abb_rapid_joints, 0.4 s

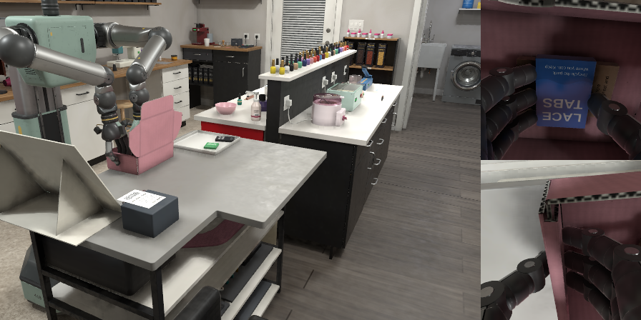R joints 93 34 -114 113 -66 -15 76, 489 -154 45, 17 0 -99, 0 100 0, 4, tips 0 -13 145, 23 9 147, 0 8 145, -23 9 146. L joints 92 3 -115 86 -66 3 84, 499 -26 32, 1 0 -100, -1 100 0, 44, tips 0 33 145, 23 -29 146, 0 -28 147, -23 -28 147. Torso joints 741. Base. Camera 1508 -1204 588, -41 84 -36, 90 44 1
T_ROB_R: MoveAbsJ [93.1,34.3,-113.8,112.6,-66.1,-15.4,75.9], vmax, fine, tool0;
T_ROB_R: g_MoveTo 3.6;
T_ROB_R: Set_thumb [0.0,-12.9,144.8];
T_ROB_R: Set_index [23.0,8.7,146.6];
T_ROB_R: Set_middle [0.0,8.4,145.4];
T_ROB_R: Set_ring [-23.0,8.9,146.1];
T_ROB_L: MoveAbsJ [92.3,2.9,-114.6,85.8,-65.5,3.5,83.8], vmax, fine, tool0;
T_ROB_L: g_MoveTo 43.6;
T_ROB_L: Set_thumb [0.0,32.9,145.0];
T_ROB_L: Set_index [23.0,-28.9,146.3];
T_ROB_L: Set_middle [0.0,-28.5,146.6];
T_ROB_L: Set_ring [-23.0,-27.9,146.9];
Set_torso [741.1];
Set_base [0.0,0.0,0.0];

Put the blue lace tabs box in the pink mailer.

T_ROB_R: g_MoveTo 0.0;
T_ROB_R: Set_thumb [0.0,6.7,135.4];
T_ROB_R: Set_index [23.0,-0.1,143.4];
T_ROB_R: Set_middle [0.0,-7.6,137.4];
T_ROB_R: Set_ring [-23.0,0.5,142.9];
T_ROB_L: MoveAbsJ [92.4,3.1,-114.5,86.0,-65.6,3.5,83.8], vmax, fine, tool0;
T_ROB_L: g_MoveTo 43.8;
T_ROB_L: Set_thumb [0.0,34.0,145.1];
T_ROB_L: Set_index [23.0,-30.0,146.3];
T_ROB_L: Set_middle [0.0,-29.4,146.6];
T_ROB_L: Set_ring [-23.0,-28.9,146.9];
Set_base [0.1,0.2,0.0];
